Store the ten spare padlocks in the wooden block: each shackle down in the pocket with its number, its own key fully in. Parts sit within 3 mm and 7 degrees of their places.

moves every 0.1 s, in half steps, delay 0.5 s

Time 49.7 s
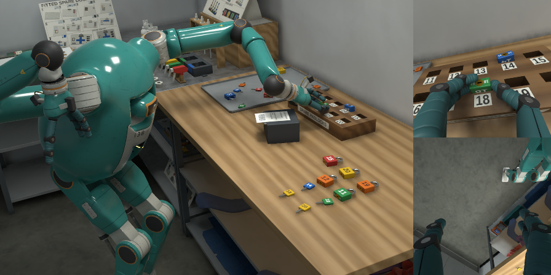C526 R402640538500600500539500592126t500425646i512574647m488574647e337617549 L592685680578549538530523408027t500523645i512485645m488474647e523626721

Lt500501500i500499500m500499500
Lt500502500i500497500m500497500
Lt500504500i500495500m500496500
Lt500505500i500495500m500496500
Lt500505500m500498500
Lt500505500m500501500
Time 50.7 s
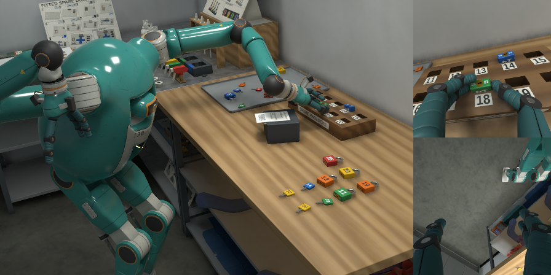C526 R402640538500600500539500592126t500425646i512574647m488574647e337617549 L592685681579549538530523408033t500525645i512481645m488469647e523626722

L496490497
L494478496
L492464497498498501500i500493501m500499500
L490454502491494500500i500492501
L490452511479488497500i500492501
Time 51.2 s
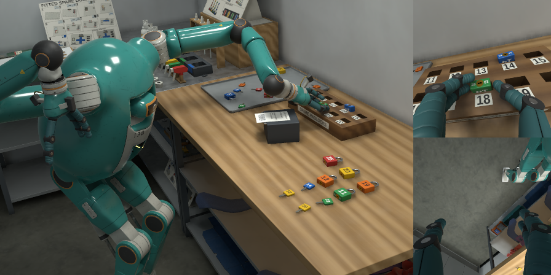C526 R402640538500600500539500592126t500425646i512574647m488574647e337617549 L591685680579549538530523408037t500529645i512479645m488470647e523625722

L484466523461480496500i500495501
L480480534445470495500
L476496542432458497500
L471506547426452497500
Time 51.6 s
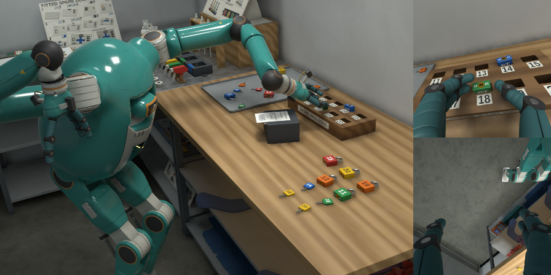C526 R402640538500600500539500592126t500425646i512574647m488574647e337617549 L590679680578550538531522407041t500531645i512476645m488471647e523623722

L470508549425446500500e471494569
L472506549428444501500
L473504546431440504500
L471508547433438507500
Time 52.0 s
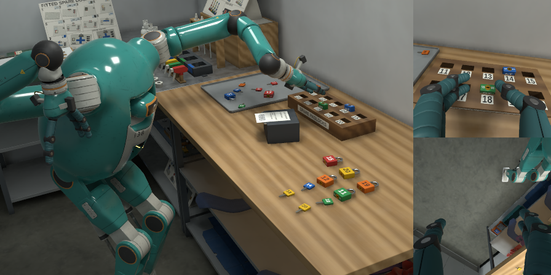C526 R402640538500600500539500592126t500425646i512574647m488574647e337617549 L586673685573559533548490413044t500531645i512470646m488470647e520620732

L471508547435436508500
L472508549439432511500
L472508549441430515500
L472508549444428517500
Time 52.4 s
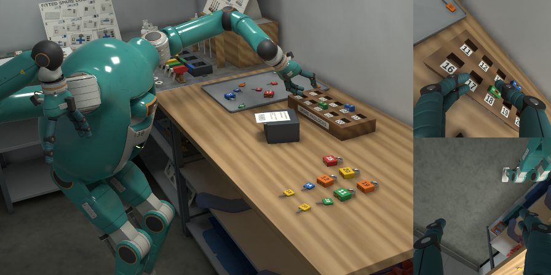C526 R402640538500600500539500592126t500425646i512574647m488574647e337617549 L579675696562575523575451457044t500531645i512470646m488470647e514619747

L472508549448426520500
L472508549453426522500
L472506549456424523500
L472508549457424527500
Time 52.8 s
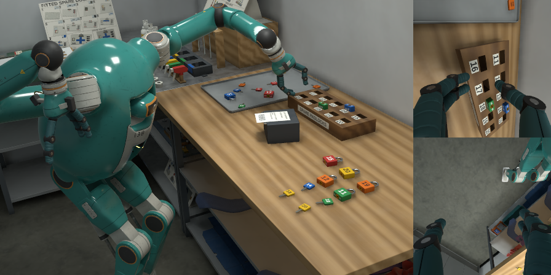C526 R402640538500600500539500592126t500425646i512574647m488574647e337617549 L573677706548587511584451524044t500531645i512470646m488470647e505618760

L472510549462424531500
L472510549465422534500
L472510549469422537500
L472510549472422540500
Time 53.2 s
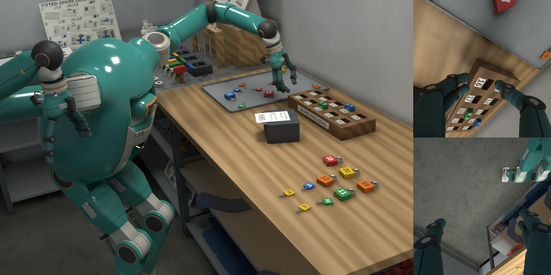C526 R402640538500600500539500592126t500425646i512574647m488574647e337617549 L566679716532595497559483579044t500531645i512470646m488470647e496615769

L472510549478422542500
L474510548480424542500
L474514548484428545500
L476518542487434544500
